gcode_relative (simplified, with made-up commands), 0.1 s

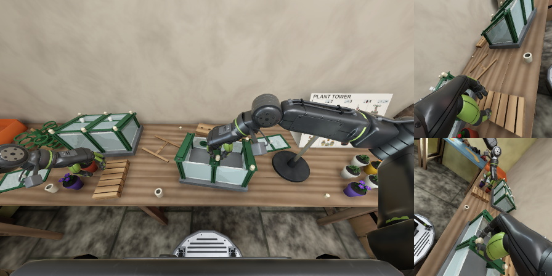R 370 -35 243, -1 0 -100, 15 99 0, 4, tips 16 32 124, 16 58 125, 7 45 63, -10 43 56, -22 41 51. L 369 452 141, 0 0 -100, -76 65 0, 29, tips 15 -25 124, 24 -69 126, 6 -69 125, -10 -40 66, -21 -39 60. Base. Head 0 49. Camera 101 3 647, 66 0 -75, 0 -100 0

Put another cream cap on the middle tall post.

T1 G91 G1 X-0.1 Y1.9 Z-2.3 A-0.2 B0.0 C0.3 S0.0
T2 G91 G1 X0.0 Y0.0 Z0.0 A0.0 B0.0 C0.0 S28.6
